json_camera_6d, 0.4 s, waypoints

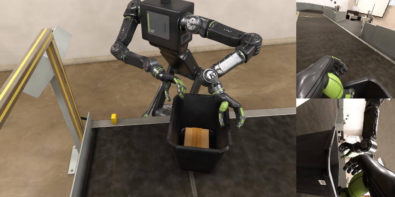R 130 -4 1172, 8 95 -30, 90 -20 -38, 46, tips 15 17 124, 21 77 125, 4 77 125, -12 78 122, -27 80 109. L 346 110 1031, -9 99 -7, -98 -8 18, 46, tips 15 -16 124, 21 -77 125, 4 -78 125, -13 -78 122, -27 -80 109. Camera 1012, -6 -76 -64
{"right": {"position": [0.130, -0.004, 1.172], "rotation": [0.424, 0.242, 0.873, 0.902, -0.200, -0.383], "gripper": 0.046, "thumb": [0.015, 0.017, 0.124], "index": [0.021, 0.077, 0.125], "middle": [0.004, 0.077, 0.125], "ring": [-0.012, 0.078, 0.122], "little": [-0.027, 0.080, 0.109]}, "left": {"position": [0.346, 0.110, 1.031], "rotation": [-0.170, -0.081, -0.982, -0.981, -0.076, 0.176], "gripper": 0.046, "thumb": [0.015, -0.016, 0.124], "index": [0.021, -0.077, 0.125], "middle": [0.004, -0.078, 0.125], "ring": [-0.013, -0.078, 0.122], "little": [-0.027, -0.080, 0.109]}}

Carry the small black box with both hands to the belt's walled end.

{"right": {"position": [0.133, 0.033, 1.200], "rotation": [0.425, 0.241, 0.873, 0.902, -0.200, -0.383], "gripper": 0.022, "thumb": [0.015, 0.027, 0.124], "index": [0.021, 0.066, 0.125], "middle": [0.004, 0.068, 0.125], "ring": [-0.012, 0.065, 0.122], "little": [-0.027, 0.067, 0.109]}, "left": {"position": [0.345, 0.141, 1.058], "rotation": [-0.171, -0.081, -0.982, -0.981, -0.076, 0.177], "gripper": 0.021, "thumb": [0.015, -0.029, 0.124], "index": [0.021, -0.064, 0.125], "middle": [0.004, -0.065, 0.125], "ring": [-0.013, -0.065, 0.122], "little": [-0.027, -0.066, 0.109]}}
